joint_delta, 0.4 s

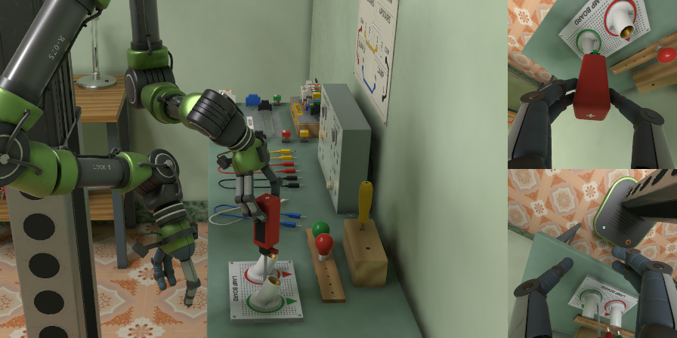R joints -42 -49 120 -40 -81 -72, 160 -244 115, 0 0 -100, -57 82 0, 56, tips 0 -37 145, 12 36 146, -12 36 147. L joints -66 -3 107 -45 -98 -68, 341 -120 221, 28 -28 -92, 68 73 -1, 35, tips 0 26 144, 12 -26 146, -12 -26 146. Torso joints 816. Base. Camera 227 -1395 906, 6 91 -42, 100 -6 1

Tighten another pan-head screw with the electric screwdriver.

R503500500500502498501t500500500i500500500m500500500 L501500491501507506485t500472489i500527489m500525491 B500500500
